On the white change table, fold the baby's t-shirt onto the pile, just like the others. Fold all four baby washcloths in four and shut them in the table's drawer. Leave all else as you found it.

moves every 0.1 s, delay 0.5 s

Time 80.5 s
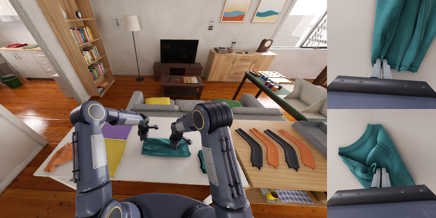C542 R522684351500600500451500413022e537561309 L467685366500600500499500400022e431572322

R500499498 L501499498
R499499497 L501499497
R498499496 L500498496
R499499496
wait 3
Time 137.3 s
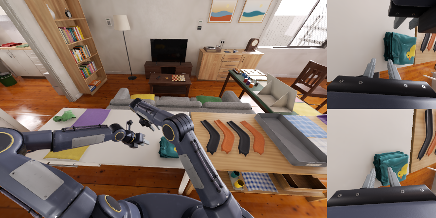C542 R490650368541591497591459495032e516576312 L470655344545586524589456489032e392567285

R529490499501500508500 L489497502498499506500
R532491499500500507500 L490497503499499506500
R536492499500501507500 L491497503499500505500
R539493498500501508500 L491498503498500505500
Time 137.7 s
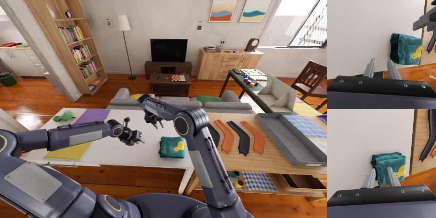C542 R497646368531595498595469494032e528566310 L464654345539589522592462490032e392565283

R542494497501500508500 L492498503498500506500
R545494497501500507500 L494498502499500506500e503500506
R549495497500500507500 L495498503499499505500
R550497497500500507500 L496499503498499505500
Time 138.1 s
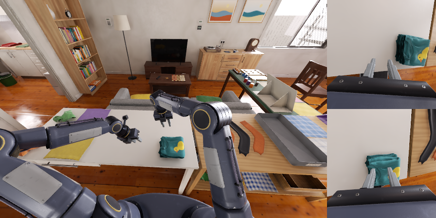C542 R512642369519598499598481494032e542558307 L459652347531593520595470491032e394563283

R543498497500500506500 L499499502499500504500
R533498497500500504500 L499499501499500503500
R519499498
L500500499500500501500
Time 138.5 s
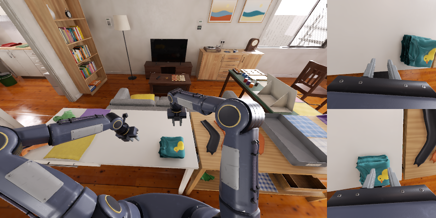C542 R529640368509600500599491493032e559553301 L456652348524595518597477492032e395563285

R501499499500500500500
R500499499
hold
B500503500
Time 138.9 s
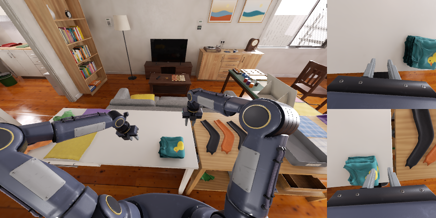C542 R546639367501600500600499494032e568552297 L454652350519597516598482493032e396562287

B501509500
L499499499 B502515500
B503521500
B503527500
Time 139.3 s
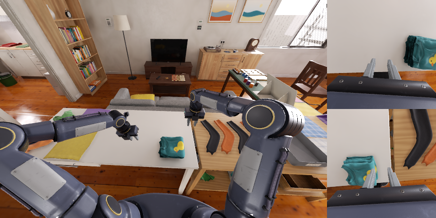C542 R546639367501600500600499494032e568552297 L455652350518597516598483493032e396562287

B504533500
B505539499
B505545499
B505550500
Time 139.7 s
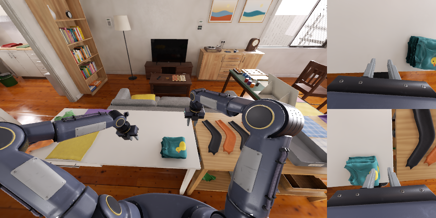C542 R546639367500600500600500494032e569552297 L454652350518597516598483493032e397562287

B506554500
B507557500
B507560500
B508564499
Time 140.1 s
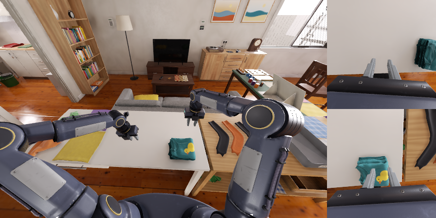C542 R546639367500600500600500494032e570552297 L454652350518597516598483493032e399562286

B508567499
B508569500
B508570500
B509573499
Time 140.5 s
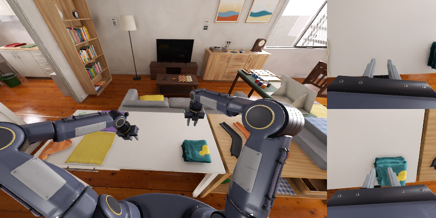C542 R546639367500600500600500494032e567552297 L454652350518597516598483493032e396562287

B509572499
B508571500
B508570500
B508570499
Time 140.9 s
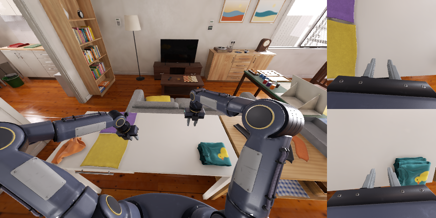C542 R546639367501600500600499494032e572552297 L454652350518597516598483493032e400562286

B508568499
B508567500
B508564500
B507558500
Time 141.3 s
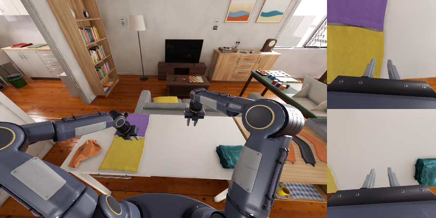C542 R546639367501600500600499494032e572552297 L455652350519597516598482493032e400562286

B506554500
B506551499
B506547499
B505542500
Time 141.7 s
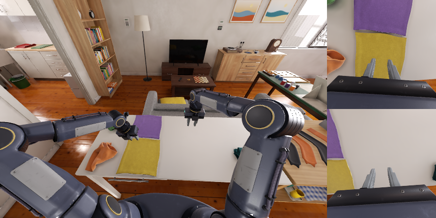C542 R546639367501600500600499494032e569552297 L455652350519597516598482493032e397562287

B504536500
B503531500
B503524500
B502518500
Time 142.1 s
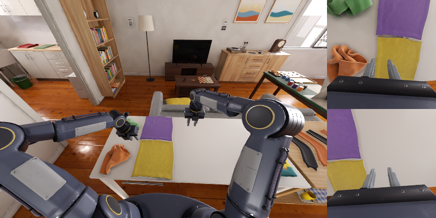C542 R546639367501600500600499494032e568552297 L455652350519597516598482493032e397562287

B501512500
B501506500
hold
hold
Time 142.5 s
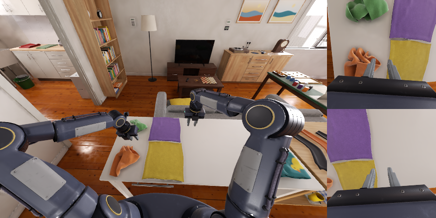C542 R546639367501600500600499494032e569552297 L455652350519597516598482493032e397562287

hold
hold
R499499495500496500500 L502499497500504501500
R499500490500492500500 L505499495500508502500
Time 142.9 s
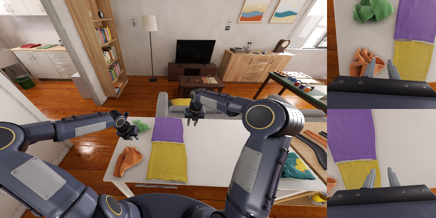C542 R546639367501600500600499494032e568552297 L455652349519597516598482493032e397562287

R499501485500489500500 L507500493500512502500
R498501481500485500500 L508501491500514503500
R496502480500484500500 L509501489500515503500
R497504480500484500497 L509501488500516503500
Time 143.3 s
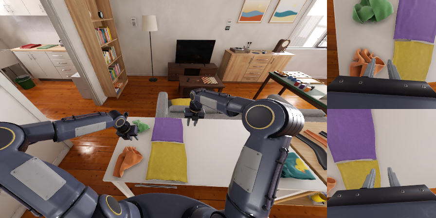C542 R546639366501600500600499496032e568551297 L455652349518597515598483491032e397562287

R497505480500484500500 L508502488500516503500
R496505479500484501500 L509503487500516503497e498506507
R496506478500484501500 L509503487500515503497
R496507478500484500500 L508503486500515503500
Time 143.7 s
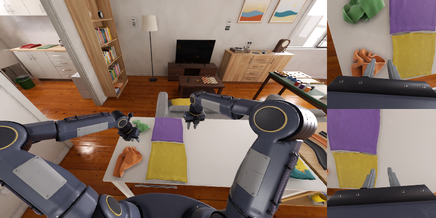C542 R544640359501600500599499517032e570549293 L458652346517598512595487471032e397563289

R496509478500484500500 L508504485500516503500
R496509477500485500500 L508505485500516503500
R496510477500485500500 L508506485500516503500
R496511477500484500500 L508506484500516503500
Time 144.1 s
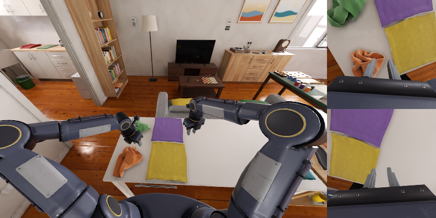C542 R542643349500600500590500543029e573547288 L462654340515599508584491447030e397565291

R496512477500484500500 L508506484500515503500e501506509
R495513476499484500497 L508507483500515503500
R495513476499484500500 L508508483499516503500
R496514476500484501500 L508508483500516503500
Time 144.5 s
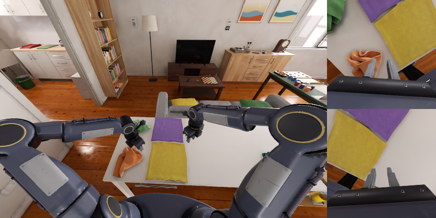C542 R540648340500600500577499564029e574545284 L465657334512599504569495427029e397566294

R495515475500484501500 L508509482500516503500
R495516475500484500500 L508509482500515503500
R495517476500484500500 L508510482500515503500
R495517476500485500500 L507510482500515503497e507509516
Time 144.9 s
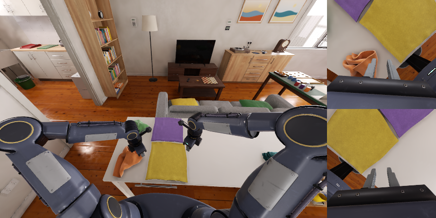C542 R538654330500600500559500581028e575545283 L469660327508600501550497413029e399568298

R495518475500485500500 L507511482500516503500
R495520474500485500500 L508513481500515503500
R495526474500485500500 L508521480500514502500
R495532475500486500500 L508529480500514500500
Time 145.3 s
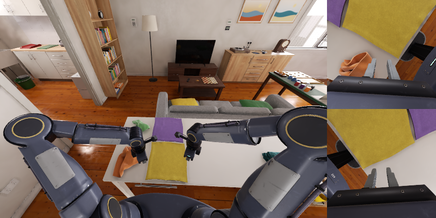C542 R536661321500600500540500591026e575545283 L472664320504600500531499405029e402570304

R495532477500489501500 L506529481500511499500
R496526482500492501500 L505523485500508500500e510522520
R498513490500496500500 L503512491500505500500e505514511
hold
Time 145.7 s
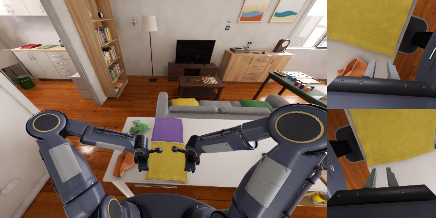C542 R534670310500600500518500598026e571547289 L475671312500600500508500400026e407574312

R500499498
hold
hold
hold
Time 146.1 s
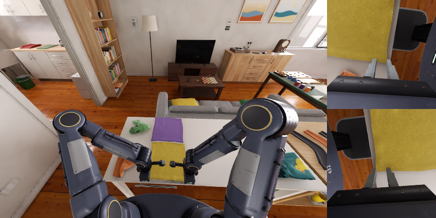C542 R532681302500600500505500600026e562550297 L477681306500600500494500400026e412582320

L500500499
R500500500
R499501500
hold
hold
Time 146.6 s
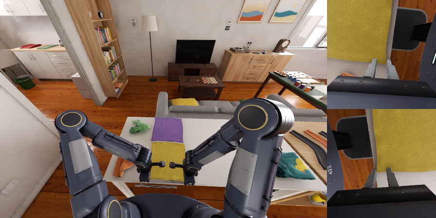C542 R532681302500600500506500600026e561550297 L477681306500600500494500400026e412582320

hold
R501503500 L500504500
R501507501 L499508501
R501509502 L499509502
R501508501 L499508502
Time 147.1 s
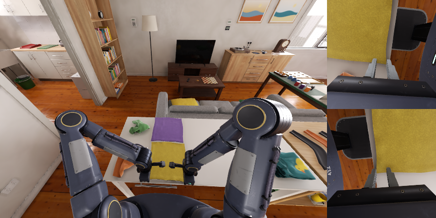C542 R532682303500600500506500600026e561550298 L477681306500600500494500400026e412582320

R501505500 L500505501
L500502499
hold
hold
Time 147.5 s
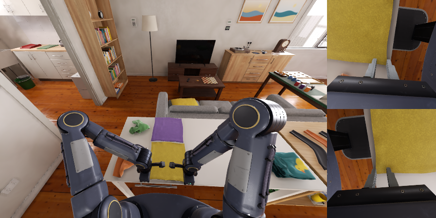C542 R532684303500600499506501600026e559552300 L477684307500600500494500400026e412585321

hold
hold
hold
L499499500
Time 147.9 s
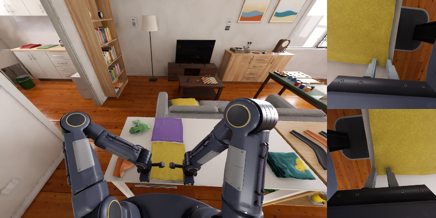C542 R532686303500600500506500600026e557553301 L477686307500600500494500400026e412586322

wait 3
L500501499
R500501499
R500502499 L500501499
R500502499 L500502499
hold
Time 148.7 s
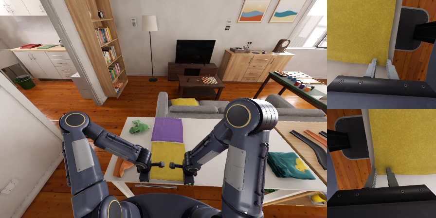C542 R532686303500600500506500600026e557553301 L476686307500600500494500400026e412586322

hold
R500502499500500500495 L500501499500499500496
hold
R500501499 L500502499
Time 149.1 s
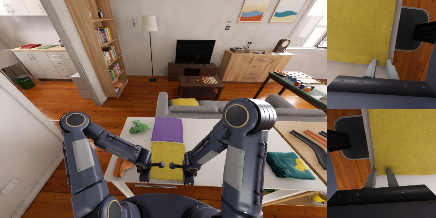C542 R532686304500600500506500600026e556553302 L476686307500600500494500400026e412586322

hold
L500501499500500501497
L500502499500500501490
R500501499500499500495 L500502499499500500497
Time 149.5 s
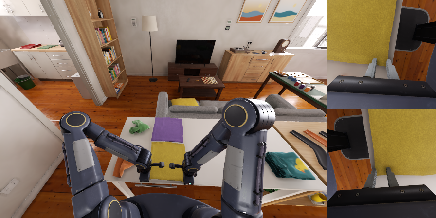C542 R532686304500600500506500600026e556553302 L476686307501600500495500400026e412586322

L500501499499500500504
R500501499500500500500 L500501499500500500500
hold
L500502498
